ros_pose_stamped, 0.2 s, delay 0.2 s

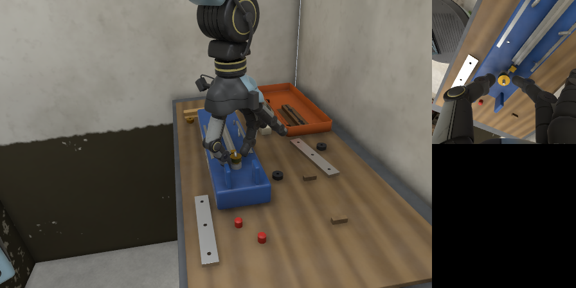R 596 -100 105, 0 -1 -100, 100 -5 0, 33, tips 0 -29 176, 30 125 157, 0 27 178, -30 125 157. Camera 196 -490 455, 57 65 -50, 72 -69 -7
pose: {position: {x: 0.5960, y: -0.1000, z: 0.1051}, orientation: {x: 0.726, y: 0.688, z: -0.001, w: 0.003}}
gripper: {position: 0.0328}
thumb: {thumb_x: 0.0000, thumb_y: -0.0294, thumb_z: 0.1761}
index: {index_x: 0.0303, index_y: 0.1248, index_z: 0.1570}
middle: {middle_x: 0.0000, middle_y: 0.0267, middle_z: 0.1782}
ring: {ring_x: -0.0303, ring_y: 0.1247, ring_z: 0.1570}

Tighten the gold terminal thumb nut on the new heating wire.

pose: {position: {x: 0.5969, y: -0.0998, z: 0.1039}, orientation: {x: 0.727, y: 0.686, z: 0.000, w: 0.003}}
gripper: {position: 0.0247}
thumb: {thumb_x: 0.0000, thumb_y: -0.0244, thumb_z: 0.1761}
index: {index_x: 0.0303, index_y: 0.1244, index_z: 0.1570}
middle: {middle_x: 0.0000, middle_y: 0.0217, middle_z: 0.1782}
ring: {ring_x: -0.0303, ring_y: 0.1243, ring_z: 0.1571}
